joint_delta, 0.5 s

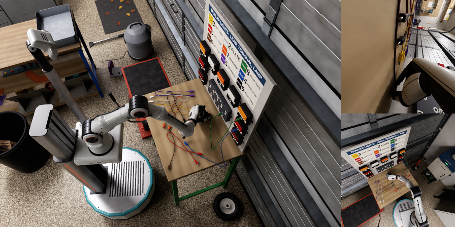R joints -4 52 96 -54 -60 -22, 780 232 15, 83 25 -49, -29 96 0, 7, tips 21 46 177, 22 88 178, 9 61 104, -14 57 94, -31 55 84. Torso joints 578. Base. Camera 557 -707 1564, -2 53 -85, 100 -5 -5

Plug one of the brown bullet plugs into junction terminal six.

R500497508504498495493t500506500i502492500m499501501r500500500l501500499
